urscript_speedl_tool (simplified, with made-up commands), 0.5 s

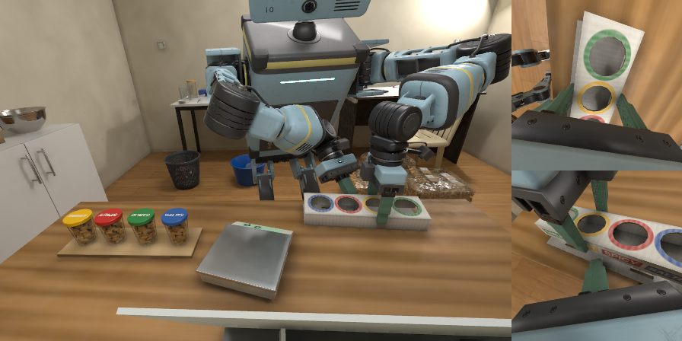R 244 361 539, 33 68 -66, -90 0 -45, 0. L 269 341 474, 0 100 0, -15 0 -99, 73. Base. Camera 377, -2 44 90, 100 5 0

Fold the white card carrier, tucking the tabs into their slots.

right: speedl(in_tool([0.000, 0.000, 0.000, 0.00, 0.00, 0.00]), a=5)
right: rq_move(255)
left: speedl(in_tool([0.000, 0.001, 0.017, -0.02, 0.00, 0.00]), a=5)
left: rq_move(99)
set_base([0.000, 0.000, 0.000])
